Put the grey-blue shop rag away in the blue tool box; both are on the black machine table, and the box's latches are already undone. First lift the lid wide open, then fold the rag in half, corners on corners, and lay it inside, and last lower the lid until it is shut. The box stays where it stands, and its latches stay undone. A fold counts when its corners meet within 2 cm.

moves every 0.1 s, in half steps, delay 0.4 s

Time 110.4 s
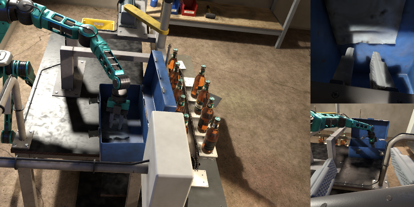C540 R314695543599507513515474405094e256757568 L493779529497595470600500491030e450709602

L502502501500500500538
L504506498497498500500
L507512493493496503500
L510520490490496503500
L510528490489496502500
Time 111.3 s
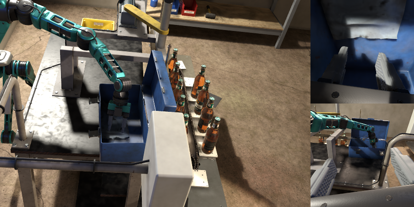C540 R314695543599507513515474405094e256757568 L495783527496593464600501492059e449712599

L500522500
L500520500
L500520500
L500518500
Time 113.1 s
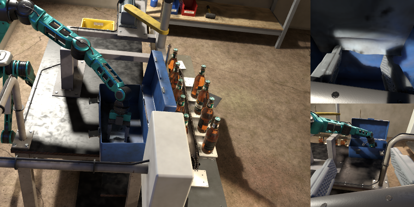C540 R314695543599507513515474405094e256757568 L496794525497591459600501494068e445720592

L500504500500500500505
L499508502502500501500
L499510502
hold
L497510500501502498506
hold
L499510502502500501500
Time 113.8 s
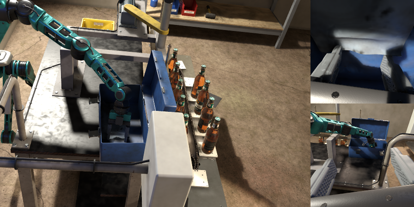C540 R314695543599507513515474405094e256757568 L496794525496591459600501494073e444720591

hold
L497510500502500501506
hold
hold
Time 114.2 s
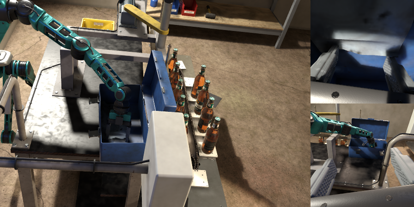C540 R314695543599507513515474405094e256757568 L496794525497591459600501494079e444720591

L499510502
L499510502500500500505
hold
hold
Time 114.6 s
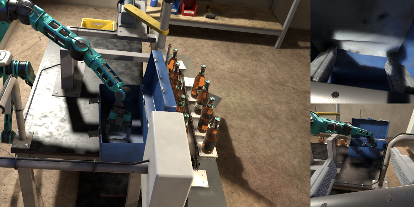C540 R314695543599507513515474405094e256757568 L496794525497591460600501494084e444720591

hold
L497510500503502500506
hold
L500510500502500501500
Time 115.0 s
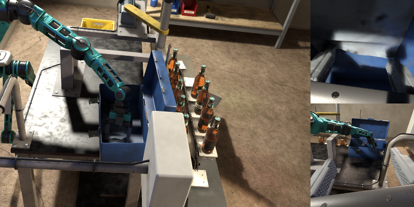C540 R314695543599507513515474405094e256757568 L496794525497591459600501495089e444720592

hold
hold
hold
hold
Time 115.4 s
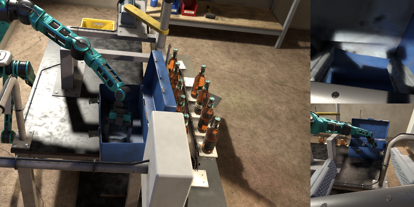C540 R314695543599507513515474405094e256757568 L497794525497591460600501494094e444720591

hold
hold
L497510500
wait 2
L497502500
L497492500
L499482502
L499470502500500500490
L498466506506502499486
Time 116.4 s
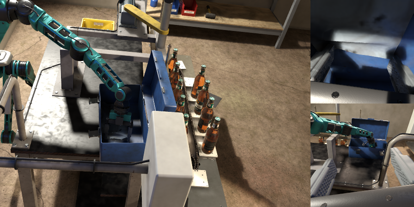C540 R314695543599507513515474405094e256757568 L497794525497592460600501494094e444720591

L497466515510506500466
L493462520511506498500
L494460523512506497474
L495464521511506498500
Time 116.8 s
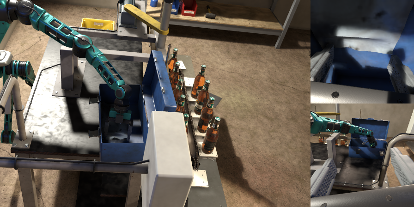C540 R314695543599507513515474405094e256757568 L496789526497592461600501494090e447716596

L496474516510506500500
L496488509
L498496503
hold
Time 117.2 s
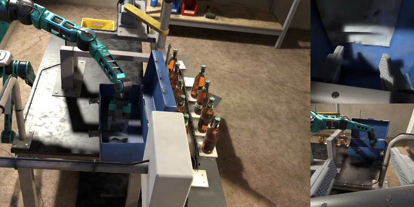C540 R314695543599507513515474405094e256757568 L495781530497595469599500489054e450710601

hold
L503480490507498493497
L505456479514500483495
L509434467520504475500
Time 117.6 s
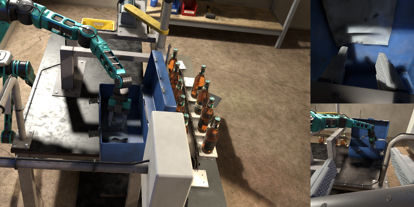C540 R314695543599507513515474405094e256757568 L494778532496596473599500487050e451709602

L511426461525510469500
L511444461529524467500
L509470467529538469500
L508488469528544471500
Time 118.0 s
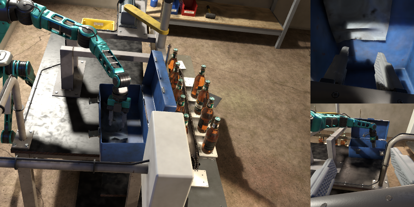C540 R314695543599507513515474405094e256757568 L495772529504598480599493487045e449706597

L508496469527548473500
L508498471527548473500
L508496471527548473500e481496469
L508496469526548474500e481496472
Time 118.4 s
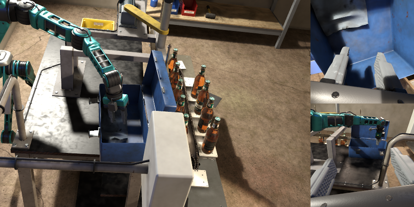C540 R314695543599507513515474405094e256757568 L497761521525597497589475463045e443704584

L506496467526548474500
L507496466526548474500
L507494466526548474500
L507496470525544476500
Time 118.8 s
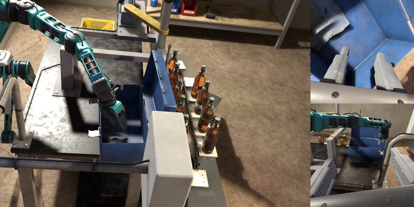C540 R314695543599507513515474405094e256757568 L499760514545589503563471428045e438704576

L504496474522538479500
L504496478516530484500
L503498485510520490500
L502500494505510494500
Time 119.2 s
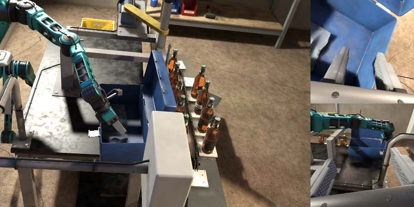C540 R314695543599507513515474405094e256757568 L501759507563578501527479406045e436705573

hold
hold
hold
L505484511491492499500
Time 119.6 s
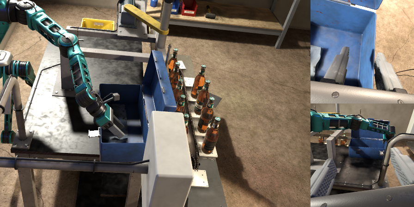C540 R314695543599507513515474405094e256757568 L501759503570571496506488401045e435705572

L508466523480484498500
L512448535471476496500
L515436545464470496500
L517428552457466494500
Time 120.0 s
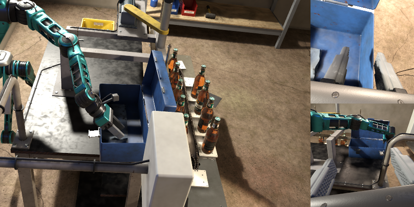C540 R314695543599507513515474405094e256757568 L501759503571571495505488401045e435705573

L518424554456464493500
L518422554455464495500e525478567
L519422556455464495500
L519424556455462495500
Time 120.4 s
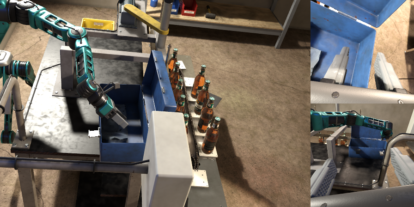C540 R314695543599507513515474405094e256757568 L504746512574567492524463410045e446699589

L518424554456462493500
L518420557454464492500
L518422557454464492500
L518422557455462495500
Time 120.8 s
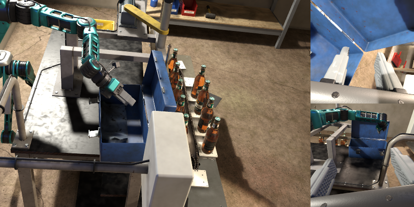C540 R314695543599507513515474405094e256757568 L508728524579560491543435438045e451696602

L522430555456466493500
L542464548468474487500
L565502537480482480500
L568526522492490484500
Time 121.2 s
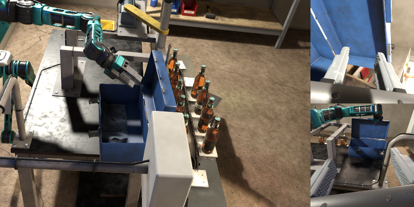C540 R314695543599507513515474405094e256757568 L512711536584553495551417478045e453695612

L559530513500498490500
L550526506
L544522504
L536518504
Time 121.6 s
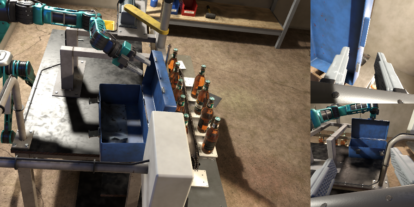C540 R314695543599507513515474405094e256757568 L523706546590543499543410506045e454697616

L531516505
L518510503
hold
hold
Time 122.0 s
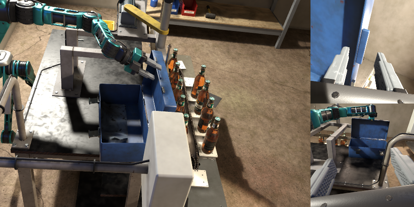C540 R314695543599507513515474405094e256757568 L533711547591541500541409506045e453697615

L498498499498500499468
L500498497
hold
L497500498501502498500
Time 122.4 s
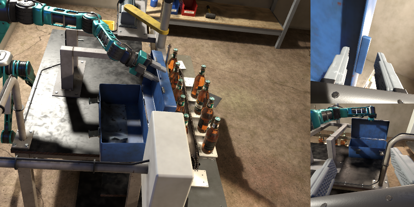C540 R314695543599507513515474405094e256757568 L537713548591541499541409506045e453697614

L481500499501502496500
L464500496500500493500
L453498493503500490500
L447502491501500488500
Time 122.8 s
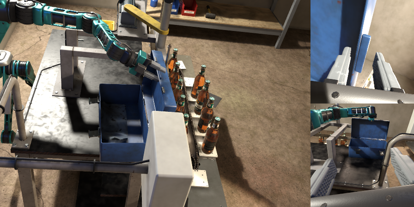C540 R314695543599507513515474405094e256757568 L537712548592540499540409506031e453697614

L443506491501500488495
L440512491501500486500
L435518491501500486500
L435524491501500486510
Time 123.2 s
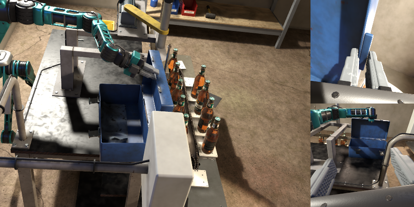C540 R314695543599507513515474405094e256757568 L528712547594533499533406504017e454698618

L435530491501500488500
L437536489500500493518
L438532490
L438528490498500503523
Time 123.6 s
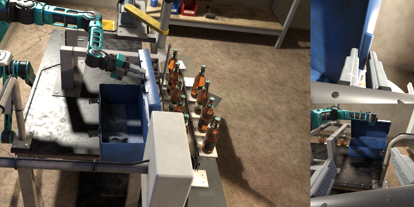C540 R314695543599507513515474405094e256757568 L514714545598521500521402503018e454699618

L441534492497500510500
Re500500500 L447540491497500518522e498494482
L451548492496500522500
L459554492496500526512
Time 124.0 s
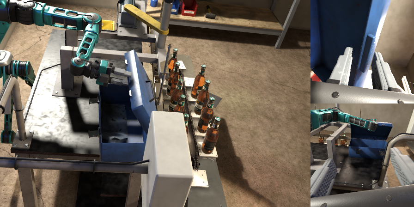C540 R314695543599507513515474405094e256757568 L500720543599515499515401502040e453700615

L465564494496500529500
L474566496495500528503
L478562496495500528500
L480556498497500525500
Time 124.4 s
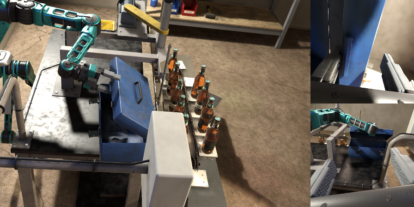C540 R314695543599507513515474405094e256757568 L489731541596529499529404504072e453700611

L482548497498500520500
L485536497497500515500
L488526499
L493520500
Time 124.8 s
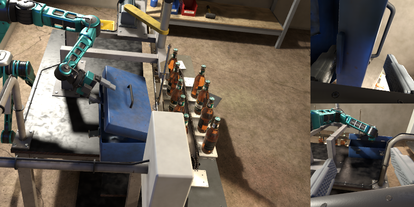C540 R314695543599507513515474405094e256757568 L483745540587549498549413507080e453700610

L496516499
L498512499
L500508500
L500506500
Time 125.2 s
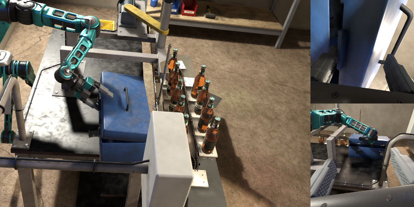C540 R314695543599507513515474405094e256757568 L480753540583556497556418508080e453701609

L500508500
L500508500
L500506500
L500506500
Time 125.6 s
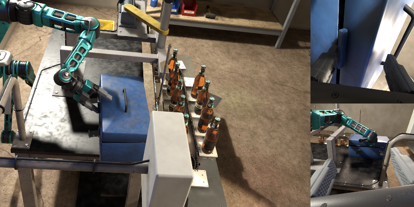C540 R314695543599507513515474405094e256757568 L480756540583556497556418508080e453702609

L500508500
L500506500
L499506502
hold
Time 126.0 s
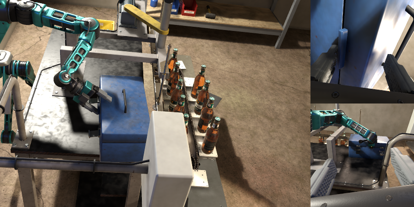C540 R314695543599507513515474405094e256757568 L479757540583556497556418508080e452702608

hold
hold
L479486495500500503500
L461470492500500503497
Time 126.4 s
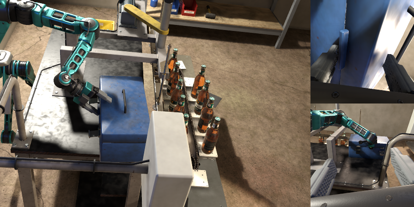C540 R314695543599507513515474405094e256757568 L479759540583556497556418508079e452702608

L464442492500500510500
L480418493499500519500
L507408500497498528487
L536416508499496536471
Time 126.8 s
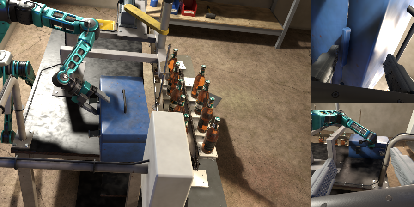C540 R314695543599507513515474405094e256757568 L475756539582557497557418508079e452702607

L573464515504492542500
L596516517508490543478
L596540517508492537500
L580544516505494528492
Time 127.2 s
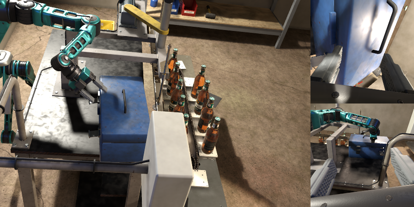C540 R314695543599507513515474405094e256757568 L476737539569573498572432510058e453698612

L552542510501496516500
L531538505501498506500
L518532503
L513528502
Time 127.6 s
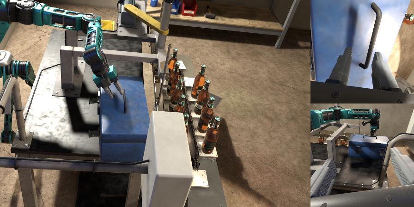C540 R314695543599507513515474405094e256757568 L496743542545589505588455512032e453698611

L507516500
L503506500500500500468
hold
hold
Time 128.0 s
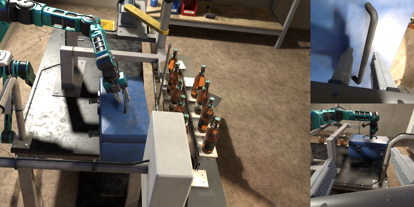C540 R314695543599507513515474405094e256757568 L501750543542590506589457513033e453699609

hold
hold
hold
L493504500500500500500
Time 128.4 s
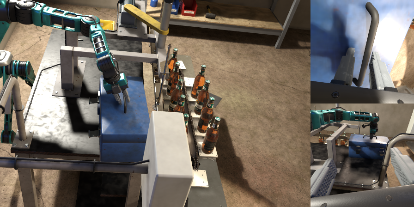C540 R314695543599507513515474405094e256757568 L501751543542591506590458513019e453699609

hold
hold
hold
L504504505500504500500
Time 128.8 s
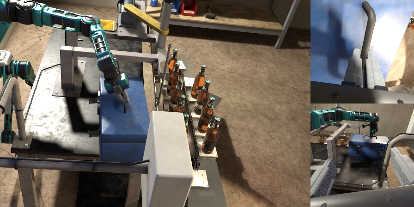C540 R314695543599507513515474405094e256757568 L502750543543590506589456512010e453699609

L512504511500510500500
L523504516500514500500
L531504522503518500500
L532502523504518498500
L524502517503514500500
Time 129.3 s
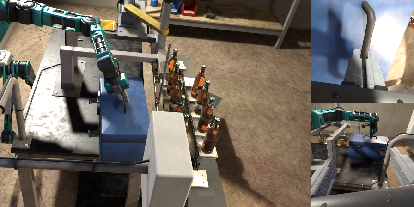C540 R314695543599507513515474405094e256757568 L502750544543590504590457511010e453699610

L518502513
hold
hold
hold
